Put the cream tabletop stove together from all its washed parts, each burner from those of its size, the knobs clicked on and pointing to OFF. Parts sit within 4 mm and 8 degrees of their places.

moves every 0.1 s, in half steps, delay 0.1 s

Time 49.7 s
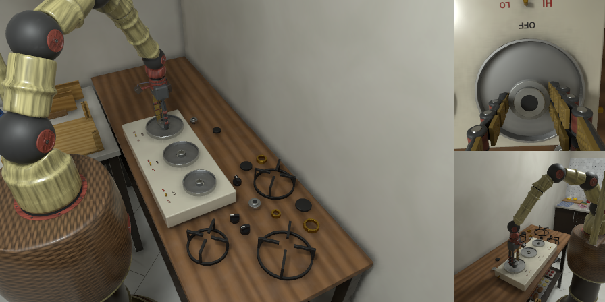C541 R436727557500600500455500589052e414576492

R499508497
R499506497
R499504497
R499504497
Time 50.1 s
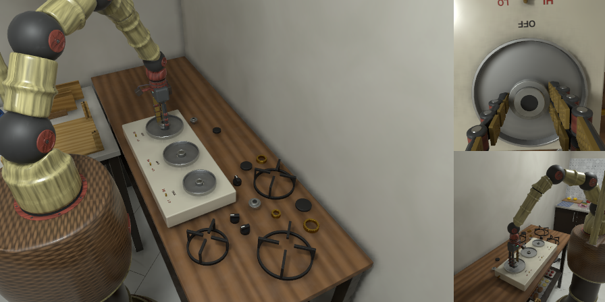C541 R436730557500600500455500589052e414578493

R497508496
R497512496
R498498499
R499498497
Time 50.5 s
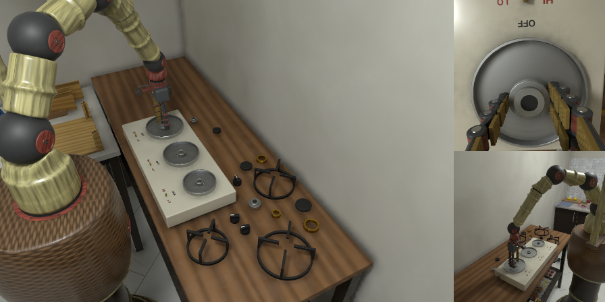C541 R436730557500600500455500589052e415579494

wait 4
R499496497
hold
hold
hold
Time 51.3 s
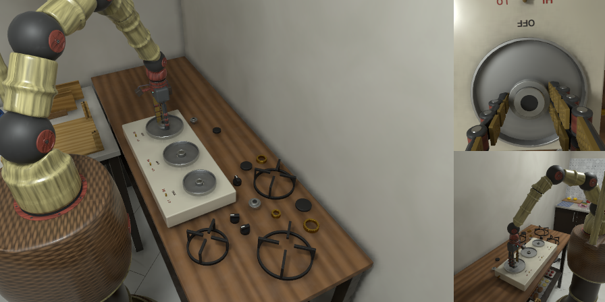C541 R436730557500600500455500589052e414578493

R499496497500500500515
hold
hold
hold
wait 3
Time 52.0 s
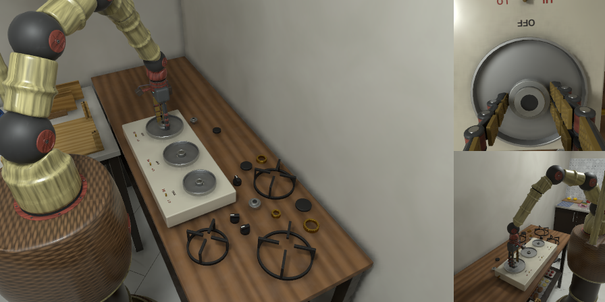C541 R436730557500600500455500589059e415578493

hold
hold
R497484496
R497468496499500497481
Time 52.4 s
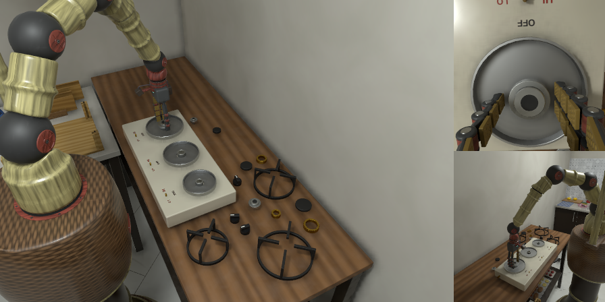C541 R436730557500600500455500589067e415578493

R504456502
R509454509500500500500
R527468530
R548484555
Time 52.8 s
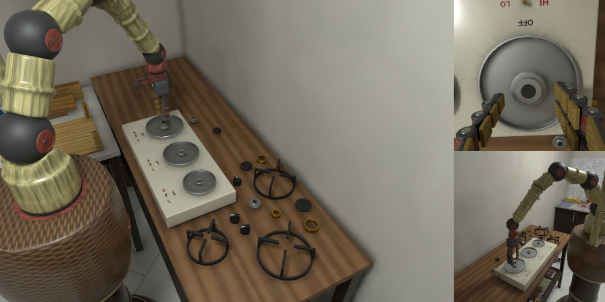C541 R438721559501600500455500589066e414574491

R562504567
R568512573
R566518572
R562518570
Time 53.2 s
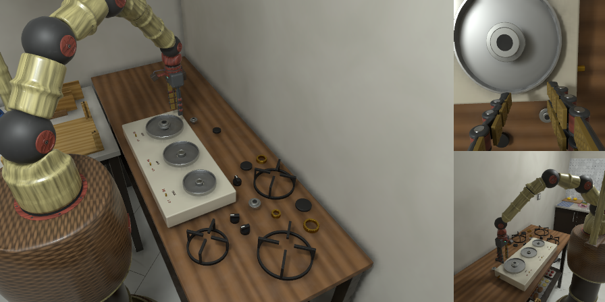C541 R451723574500600499455501589048e420584497

R555532559503500499500
R542550548
R527564530
R513564514
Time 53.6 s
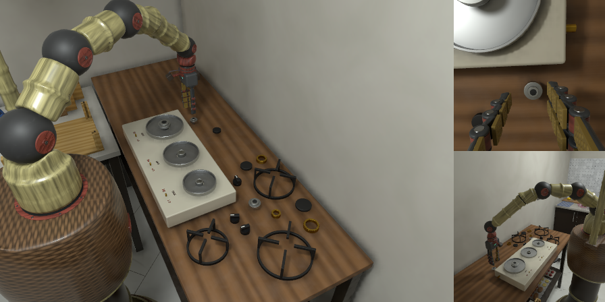C541 R463732587500600499455501589048e427602505

R504556502
R497546496
R497534496
R497526496
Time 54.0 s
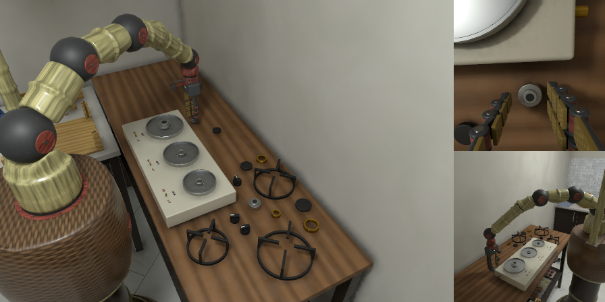C541 R464745588500600499455501589048e429614508

R499514497
hold
hold
hold
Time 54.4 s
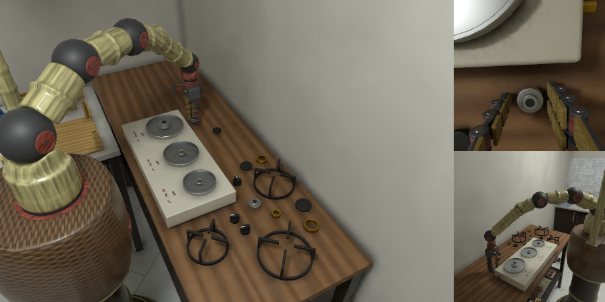C541 R464748588500600500455500589048e429617508

hold
hold
R499496497500500500472
hold
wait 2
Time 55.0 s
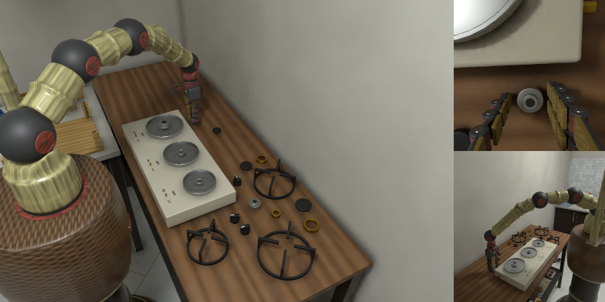C541 R464748588500600500455500589048e429617508

hold
hold
R497496496
hold
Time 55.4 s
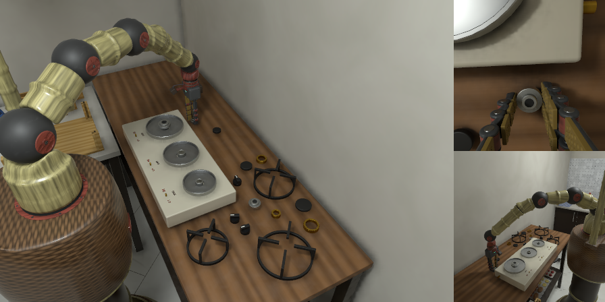C541 R464748588500600500455500589032e429617508

hold
hold
R497490496
R497474496
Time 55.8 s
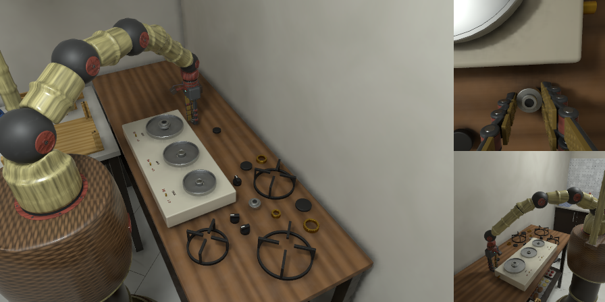C541 R464748588500600500455500589032e429617508

R499450493
R501426478
R505414457
R506420433
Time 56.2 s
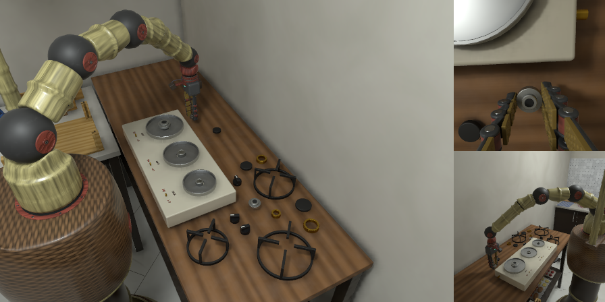C541 R464739586501600500455500589032e428608506

R509436416
R511454404
R512466397
R511478395
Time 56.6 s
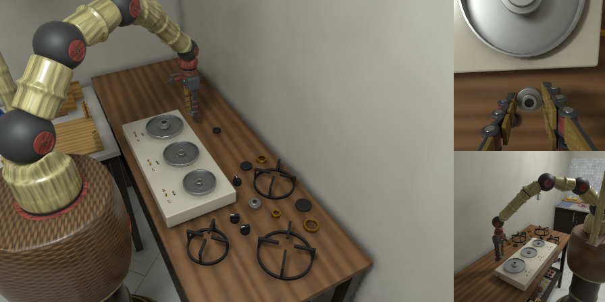C541 R466725570501600501455499589032e429588496

R513484396
R512488393
R512492393
R512494393
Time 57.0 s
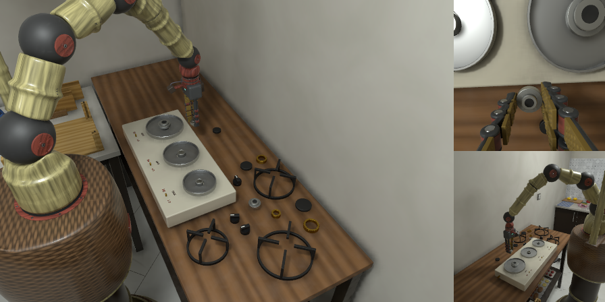C541 R469722547500600501455500589032e431576484

R511494395
R511494395
R512494393
R512494393
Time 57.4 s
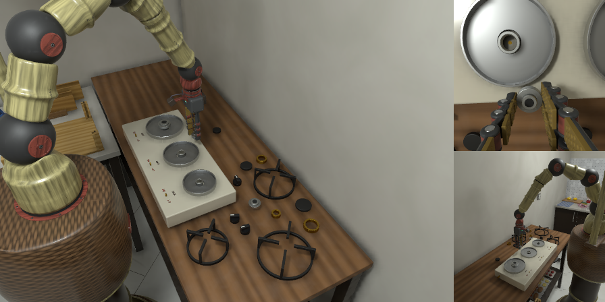C541 R472722525500600501455500589032e434568473

R512494393
R511494395
R511496395
R513498396
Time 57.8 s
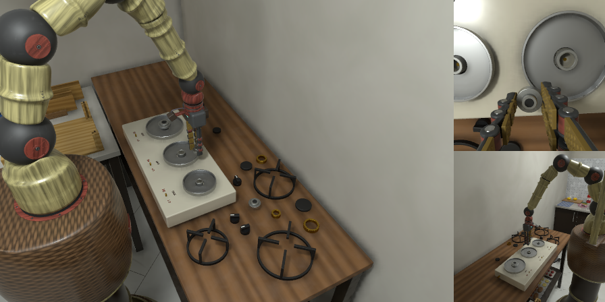C541 R475721502500600501455499589032e437562462

R513500400
R511502413
R507506429
R505510453
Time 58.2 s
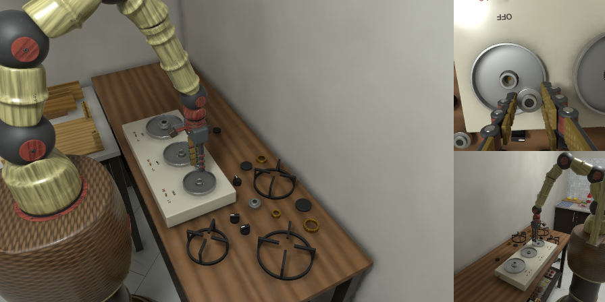C541 R478722481500600501455499589032e440559451

R503510474
R499504488
hold
hold
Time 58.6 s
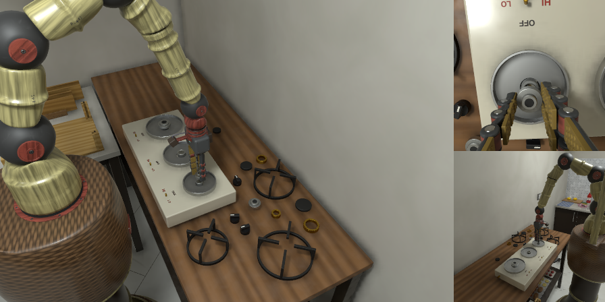C541 R479724474500600500455500589032e442560448

hold
R495500497
R493504496
R495506497
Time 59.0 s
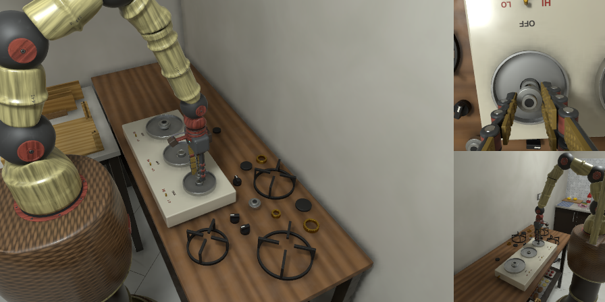C541 R479724474500600500455500589032e442560448

R496506498
R496508498
R497508496
R499506497
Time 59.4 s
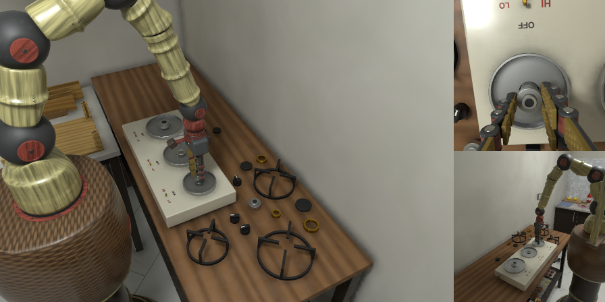C541 R478727474500600500455500589032e443561449

R499506497
R499506497
R499508497
R499508497
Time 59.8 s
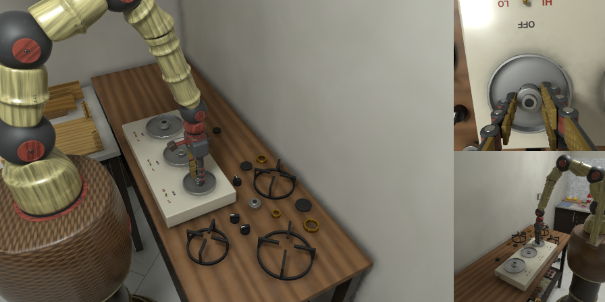C541 R478729474500600500455500589032e444563450

R496508498
R496508498
R499498497
hold
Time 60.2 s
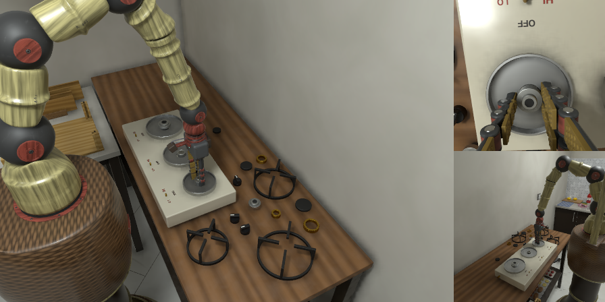C541 R478730474501600499455501589032e444564451

hold
hold
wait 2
R496498498500500500515
hold
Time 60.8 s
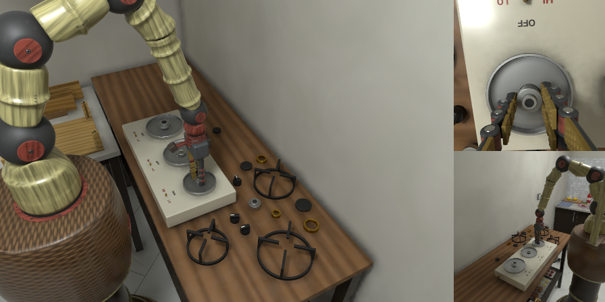C541 R478730474500600500455500589032e445564450

hold
hold
hold
hold
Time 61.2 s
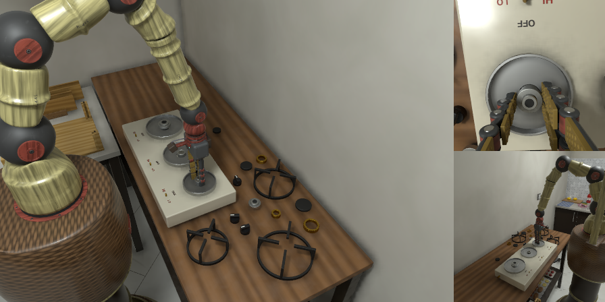C541 R478730474500600500455501589036e444564451

hold
hold
R499494497500500500511
R499482497
R499464497
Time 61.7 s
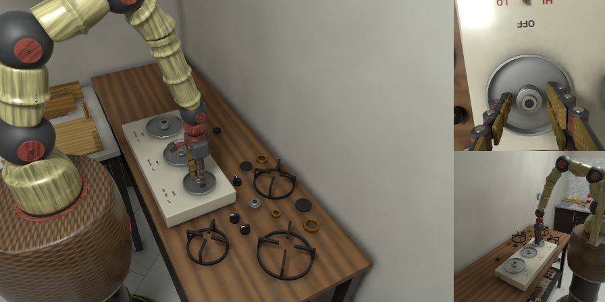C541 R478730474500600500455501589047e444564451

R507450495
R523444492
R551460485
R583482477
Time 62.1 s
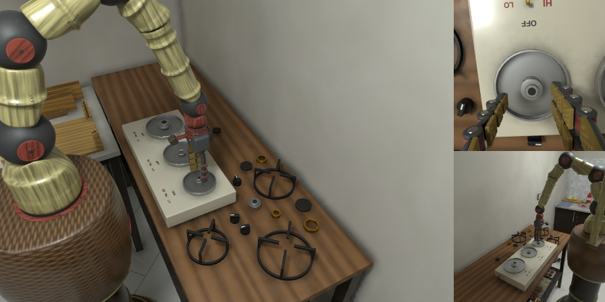C541 R480721473501600500455501589058e441558447

R600502474
R603514474
R601522473
R598526471501500498500
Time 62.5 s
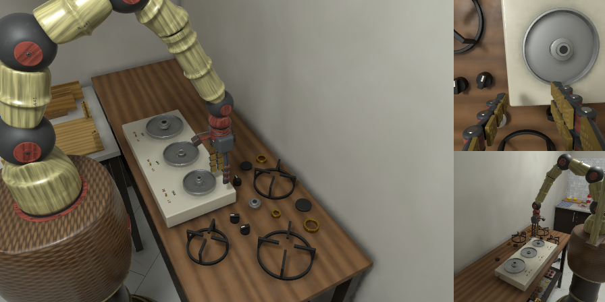C541 R501720469500600500455500589058e451562443

R592536472
R584552475
R562564481
R538568489
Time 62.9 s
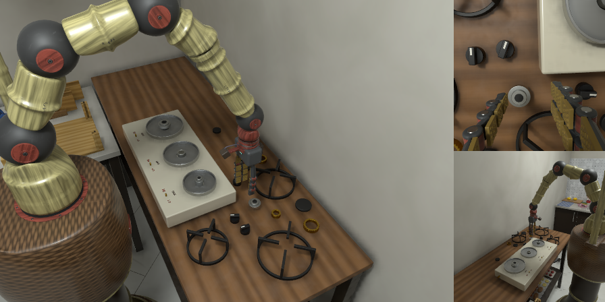C541 R521729463499600500455499589058e465574440

R514562494
R501552498
R496540498
R496530498
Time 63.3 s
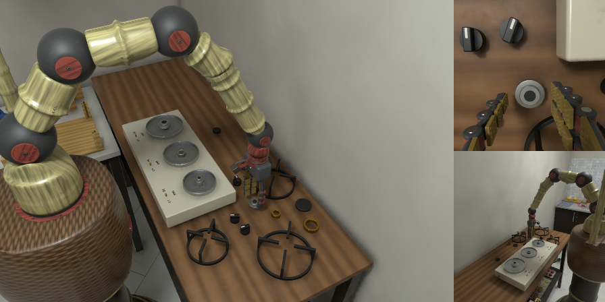C541 R527743462499600500455500589058e472586441

R498516499
hold
hold
hold
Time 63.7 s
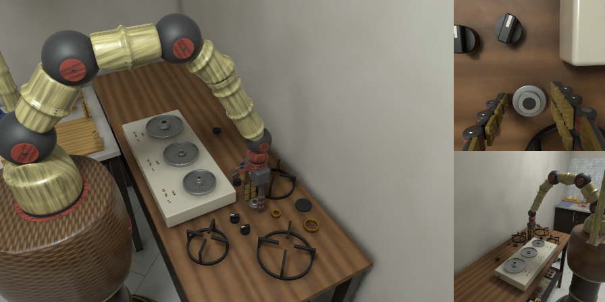C541 R527748462500600500455500589058e473589442

R499496497500500500472
hold
R499498497
hold
hold
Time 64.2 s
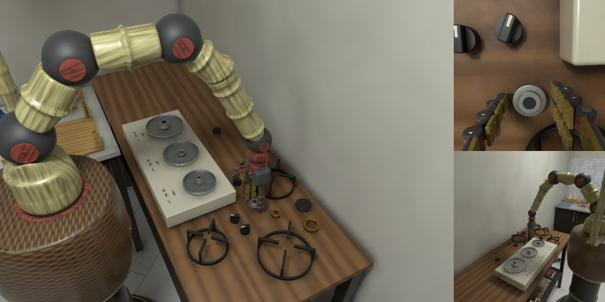C541 R527748462500600500455500589056e473589442

hold
hold
hold
hold
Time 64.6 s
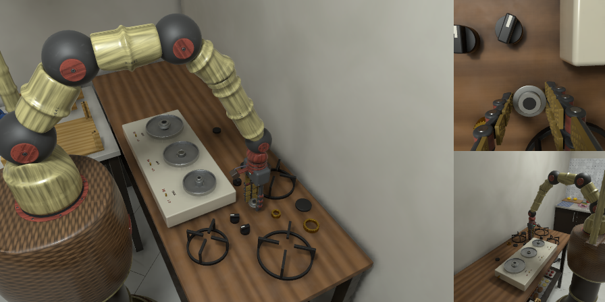C541 R527748462500600500455500589042e473589442

hold
R498490499
R498470499
R495446502
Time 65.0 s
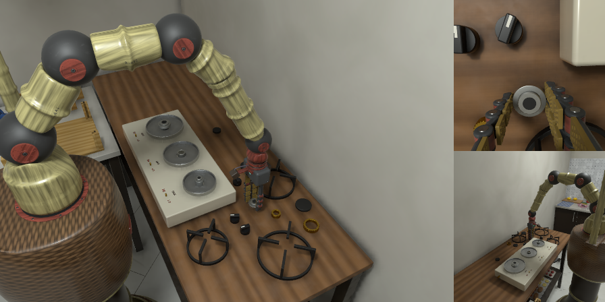C541 R527747462500600500455500589042e473589442

R484420509
R467408519
R449414536
R433430548
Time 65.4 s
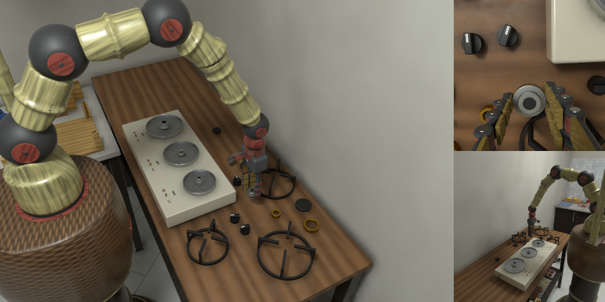C541 R523733464501600500455500589042e466577442

R421450558
R417466562
R413480565
R411486564
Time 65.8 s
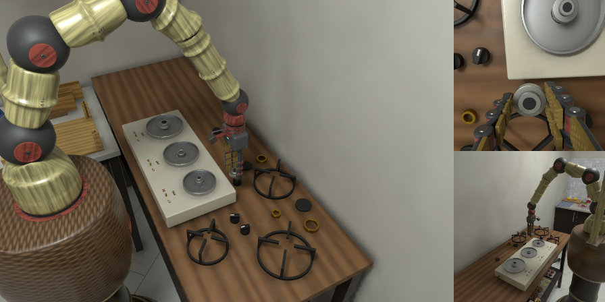C541 R507721477501600499455501589042e454566447

R410492565
R410496565
R410500565
R410502565
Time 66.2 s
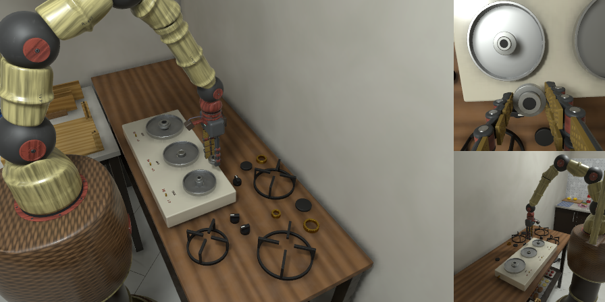C541 R489720491501600499455501589041e443562455

R410502565
R413504565
R424506557
R437510546
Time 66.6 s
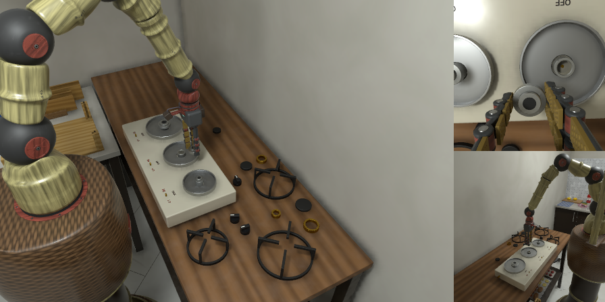C541 R470721506501600499455501589041e433562464

R459512530
R478510515
R491504504
hold
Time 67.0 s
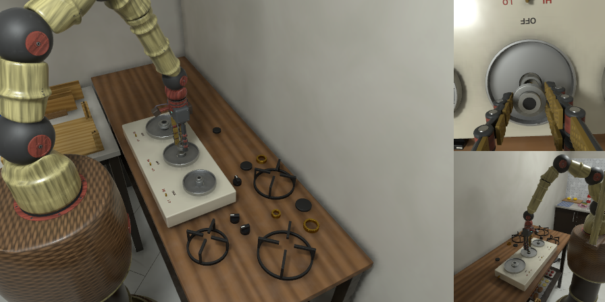C541 R460724514500600500455501589041e429564470

hold
hold
R496498498
R495500497
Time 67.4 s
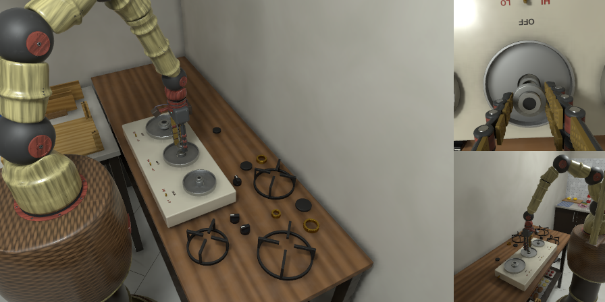C541 R460724514500600500455500589041e429564470

R492500494
R490502493
R492502494
R496504495
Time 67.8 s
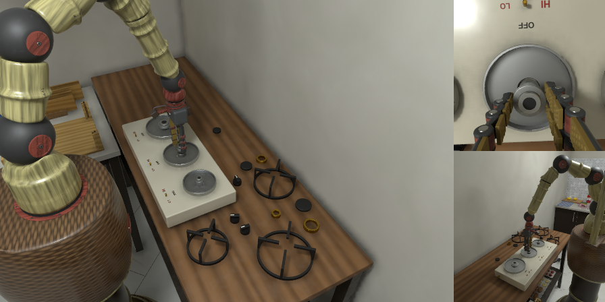C541 R458725513500600500455500589041e428564470

R496506498
R498508499
R499506497
R499506497
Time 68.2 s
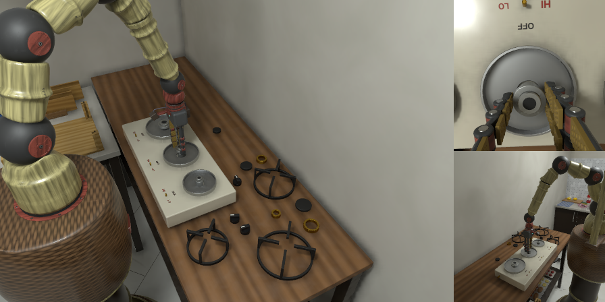C541 R458727513500600500455500589042e429566471

R497506496
R497506496
R497506496
R499506497
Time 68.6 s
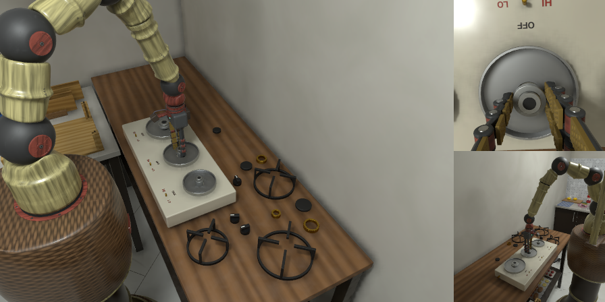C541 R458729513500600500455500589042e429567472

R499506497
R499508497
R499512497
R499498497
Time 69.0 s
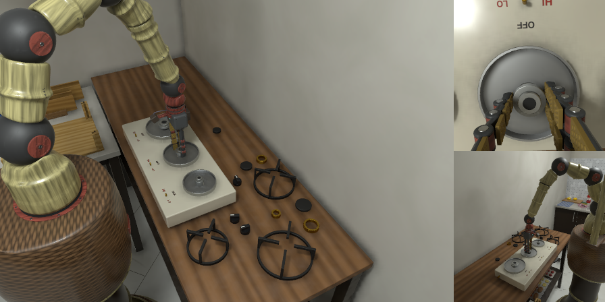C541 R458730513500600500455500589042e430568472

hold
hold
hold
hold
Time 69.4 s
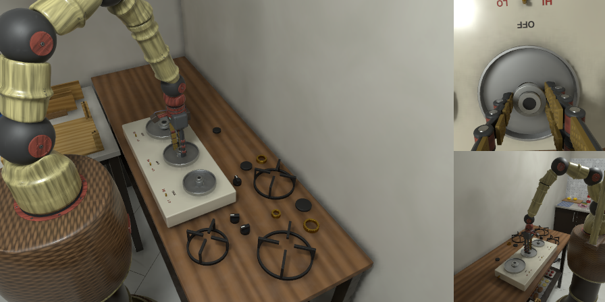C541 R458730513500600500455500589042e430568472

hold
R497498496500500500515
hold
hold
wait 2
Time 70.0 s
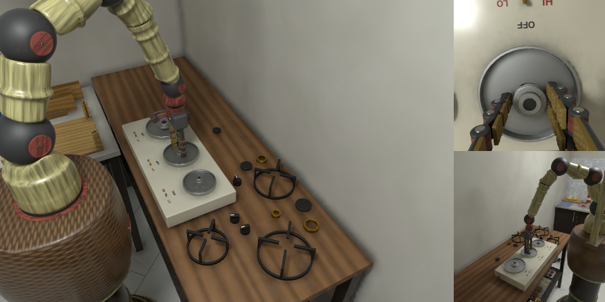C541 R458730513500600500455500589050e430568472

hold
R499484497
R499466497
R506454494500500500491
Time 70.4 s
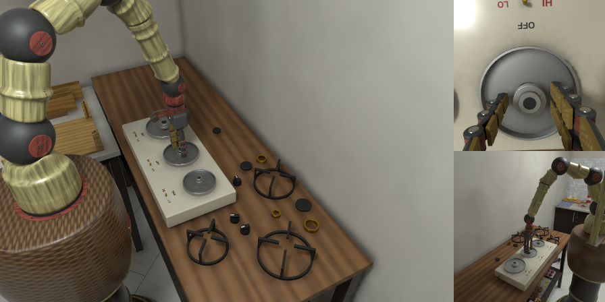C541 R458728513500600500455500589057e429567472

R516450483
R537456470
R563468454
R580484441
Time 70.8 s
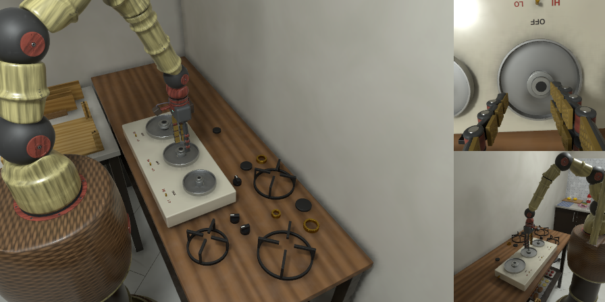C541 R464719509500600500455500589056e429561466

R588494438
R586500437
R584504436
R584508436
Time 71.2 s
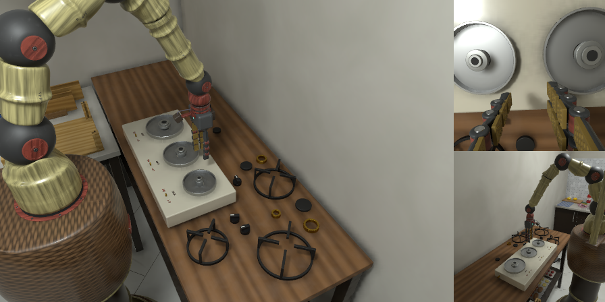C541 R483718496499600500455499589048e439561458

R584510436
R586510437
R586510437
R586510437
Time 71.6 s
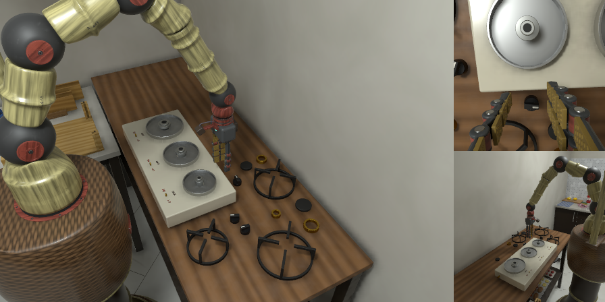C541 R502721483499600500455499589048e450565451

R586510437
R586510437
R584510436
R586510437
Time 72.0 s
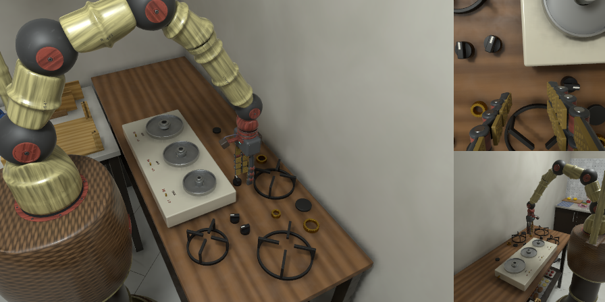C541 R521724469499600500455500589048e460570444

R586510437
R579518442
R566532449
R549552463
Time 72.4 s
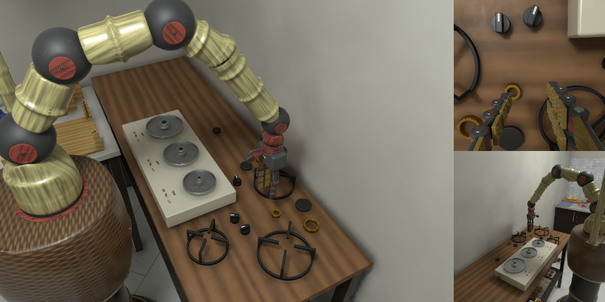C541 R539728456499600500455500589048e471578436

R530572478
R513574489
R502562496
R498544499
